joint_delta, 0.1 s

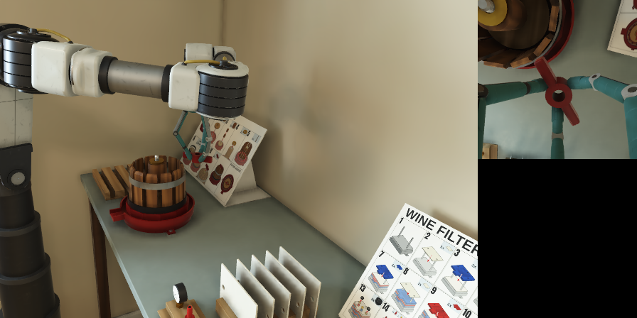R joints 83 60 -83 110 -94 93 -92, 450 -236 224, 0 -1 -100, 78 -62 1, 26, tips 0 -18 198, 18 10 200, -17 10 199. Torso joints 490. Base. Camera -320 -1073 674, 70 61 -37, 67 -74 6

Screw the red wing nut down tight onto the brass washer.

R517443512560524529617486t500510497i480490492m518495494 B500500500
